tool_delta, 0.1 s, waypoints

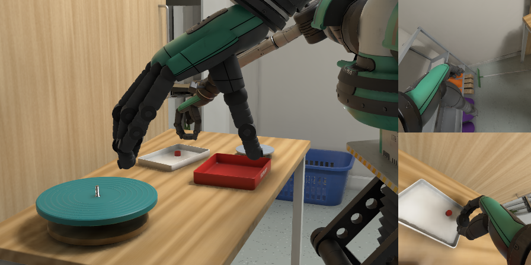R -35 426 1650, 2 100 -1, -81 2 58, 30, tips 16 25 124, 23 69 125, 6 70 125, -10 43 56, -22 42 51. L -8 142 496, 0 100 0, 100 0 5, 96, tips 15 12 123, 21 -106 124, 4 -106 125, -13 -107 122, -28 -104 102. Base. Camera 1292, 0 25 97, 100 1 0

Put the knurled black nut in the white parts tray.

R500500502500499499486t500511498i500496499m500493498r500499500l500500500 L500501501 B500500500
